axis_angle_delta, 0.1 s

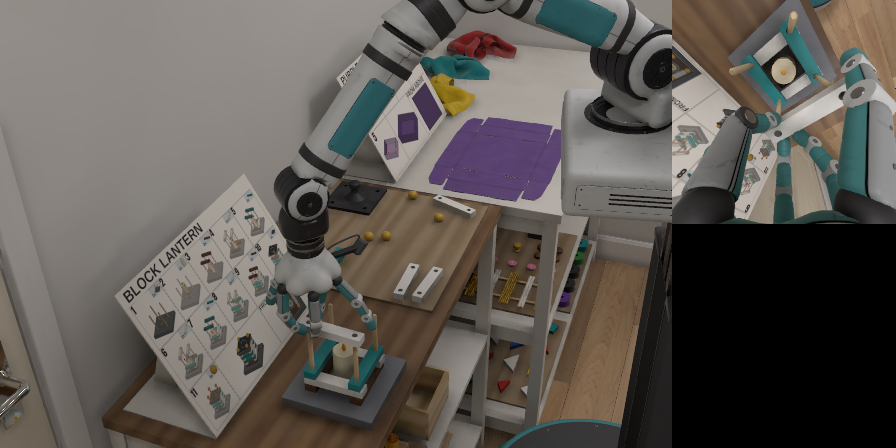R 553 325 173, 0 0 -100, 21 98 0, 21, tips 0 -19 147, 93 -30 143, 11 15 147, -11 14 147, -93 -31 143. Base. Camera 230 1394 1074, 21 -82 -54, -98 -21 -5

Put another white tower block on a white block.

position: 0.1 -0.2 -0.8; rotation: -0.05 0.05 1.00 0.9; gripper: 0.6; thumb: 0.0 0.7 -0.3; index: 0.0 0.0 0.0; middle: 0.0 -0.5 -0.2; ring: 0.0 -0.7 -0.3; little: 0.0 0.0 0.0
base: 0.0 0.0 0.0
